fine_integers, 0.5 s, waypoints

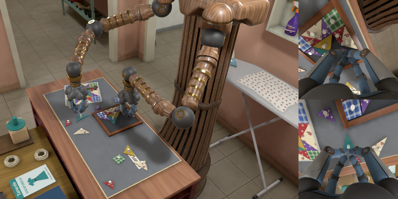R 721 -108 955, 0 0 -100, 87 49 0, 16, tips 0 -18 178, 18 0 179, 0 18 179, -18 0 178. L 461 41 939, 0 0 -100, -95 -30 0, 5, tips 0 12 178, 12 0 179, 0 -12 178, -12 0 179. Base. Camera 1103 1229 2078, -44 -66 -61, -86 51 6
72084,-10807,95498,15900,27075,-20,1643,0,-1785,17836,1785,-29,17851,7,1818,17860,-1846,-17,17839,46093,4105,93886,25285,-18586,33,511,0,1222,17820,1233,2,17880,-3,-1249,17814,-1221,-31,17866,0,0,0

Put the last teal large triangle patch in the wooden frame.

71264,-10549,91779,15906,27072,-16,1648,0,-1794,17837,1741,-30,17854,7,1791,17860,-1859,-17,17837,45983,4035,92152,25298,-18551,42,0,0,155,17188,-516,1,16864,9,263,16861,468,-22,16836,2,3,3
